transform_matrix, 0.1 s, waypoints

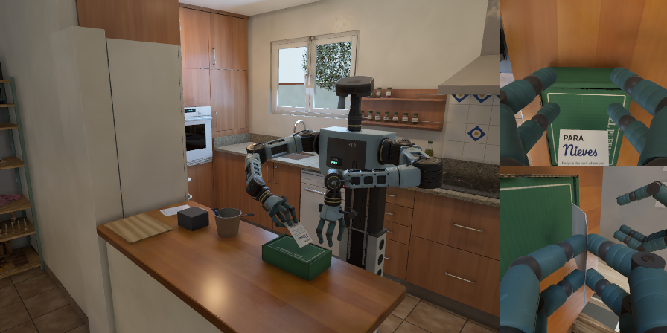R 491 -4 1101, -4 86 -50, -2 50 86, 0, tips 18 -3 130, 19 8 131, -19 6 131, -19 -5 130. L 482 171 1091, 0 0 -100, 100 5 0, 45, tips 19 31 131, 19 -31 131, -19 -31 131, -19 31 131. Base. Camera 1469 780 1627, -68 -70 -23, -72 69 -1
right matrix: -0.999 -0.017 -0.042 0.491 -0.045 0.504 0.862 -0.004 0.007 0.863 -0.504 1.101; gripper: 0.000; thumb: 0.018 -0.003 0.130; index: 0.019 0.008 0.131; middle: -0.019 0.006 0.131; ring: -0.019 -0.005 0.130
left matrix: -0.053 0.999 0.004 0.482 0.999 0.053 0.000 0.171 -0.001 0.004 -1.000 1.091; gripper: 0.045; thumb: 0.019 0.031 0.131; index: 0.019 -0.031 0.131; middle: -0.019 -0.031 0.131; ring: -0.019 0.031 0.131
base: 0.000 0.000 0.000

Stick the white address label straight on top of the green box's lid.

right matrix: -0.999 -0.019 -0.041 0.491 -0.045 0.503 0.863 0.001 0.004 0.864 -0.503 1.098; thumb: 0.018 0.005 0.127; index: 0.019 -0.010 0.122; middle: -0.019 -0.010 0.123; ring: -0.019 0.007 0.124
left matrix: -0.053 0.999 0.004 0.481 0.999 0.053 0.000 0.171 0.000 0.004 -1.000 1.091; gripper: 0.046; middle: -0.019 -0.032 0.131; ring: -0.019 0.032 0.131
